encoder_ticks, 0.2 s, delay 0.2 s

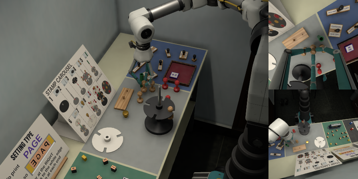R joints 77 50 -86 95 -102 81 12, 527 -202 82, 1 0 -100, -83 -56 -1, 18, tips 0 -15 198, 13 8 199, -13 8 199. Torso joints 307. Base. Camera 74 830 1140, 31 -64 -70, -91 -40 -4
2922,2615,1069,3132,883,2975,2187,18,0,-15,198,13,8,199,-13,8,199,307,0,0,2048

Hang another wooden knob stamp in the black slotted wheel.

2983,2543,1087,3140,922,3051,2445,3,0,-6,196,1,1,195,-1,1,195,307,0,0,2048
